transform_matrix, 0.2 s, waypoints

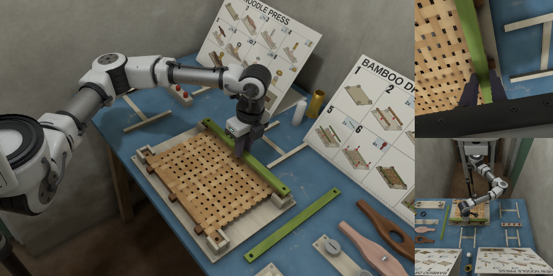R 749 -69 69, 0 -3 -100, 100 0 0, 21. Base. Camera 256 -480 739, 46 53 -71, 79 -61 7
matrix: 0.003 1.000 0.000 0.749 1.000 -0.003 -0.030 -0.069 -0.030 0.000 -1.000 0.069; gripper: 0.021
base: 0.000 0.000 0.000

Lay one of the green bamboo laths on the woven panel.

matrix: 0.002 1.000 0.000 0.749 1.000 -0.002 -0.029 -0.067 -0.029 0.000 -1.000 0.064; gripper: 0.000
